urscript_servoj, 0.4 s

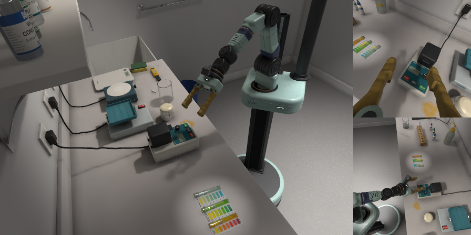R joints 32 5 120 97 8 81, 430 -192 179, 77 -32 -55, -41 -91 -5, 64. Torso joints 716. Camera 1040 80 704, -67 -38 -64, -41 91 -11
servoj([0.5514, 0.0794, 2.0936, 1.6896, 0.1363, 1.4211])
rq_move(92)
set_torso([0.716])

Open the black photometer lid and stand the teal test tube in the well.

servoj([0.3765, 0.2873, 1.9066, 1.8559, -0.2652, 1.5007])
rq_move(107)
